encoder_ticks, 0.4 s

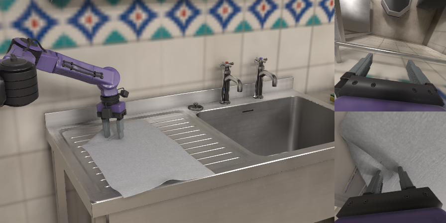R joints 93 7 -63 74 -126 74 -51, 437 -610 17, -5 -5 -100, -71 -70 7, 44. L joints 137 -7 41 56 11 -104 70, 552 -4 351, 0 0 -100, 0 100 0, 94. Torso joints 840. Camera -1068 -109 683, 85 -40 -34, -43 -90 0
3102,2129,1328,2885,618,2890,1465,44,3609,1966,2515,2685,2168,863,2848,94,840

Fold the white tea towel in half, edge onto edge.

3083,2098,1319,2870,606,2892,1514,19,3605,1963,2514,2677,2170,858,2849,94,839
